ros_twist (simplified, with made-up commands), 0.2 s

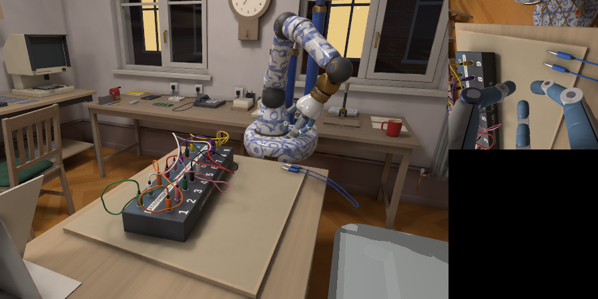R 418 130 169, -13 -50 -86, 41 76 -51, 25, tips 0 -21 147, 18 10 147, -18 10 146. Base. Camera 1405 236 478, -88 -31 -36, -33 94 1

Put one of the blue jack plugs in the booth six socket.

twist: {linear: {x: -0.009, y: 0.118, z: -0.152}, angular: {x: -0.27, y: 0.31, z: 0.05}}
gripper: {position: 0.025}
thumb: {thumb_x: 0.000, thumb_y: 0.000, thumb_z: 0.000}
index: {index_x: 0.000, index_y: 0.000, index_z: 0.000}
middle: {middle_x: 0.000, middle_y: 0.000, middle_z: 0.000}
cmd_vel: {linear: {x: 0.000, y: 0.000}, angular: {z: 0.00}}
